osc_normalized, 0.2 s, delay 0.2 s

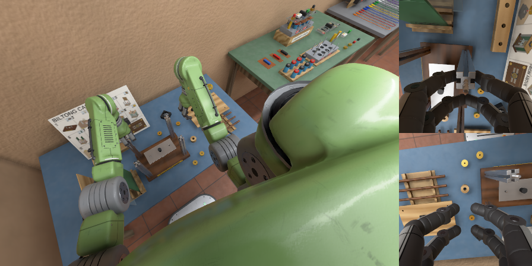R 474 -250 1057, 0 0 -100, 7 100 0, 15, tips 18 -16 147, 18 15 146, -18 15 146, -18 -15 146. L 560 59 984, 1 0 -100, 100 5 1, 16, tips 18 16 146, 18 -16 145, -18 -5 141, -18 5 141. Base. Camera 88 -37 1671, 39 -26 -88, -56 -83 0

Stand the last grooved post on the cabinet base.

[0.000, 0.000, 0.000, 0.000, 0.000, 0.000, 0.77, 0.000, 0.000, 0.000, 0.000, 0.000, 0.000, 0.000, 0.000, 0.000, 0.000, 0.000, 0.000, 0.003, -0.002, -0.002, 0.000, 0.000, 0.000, 0.98, 0.000, 0.000, 0.000, 0.000, 0.000, 0.000, 0.000, 0.000, 0.000, 0.000, 0.000, 0.000, 0.000, 0.000, 0.000]
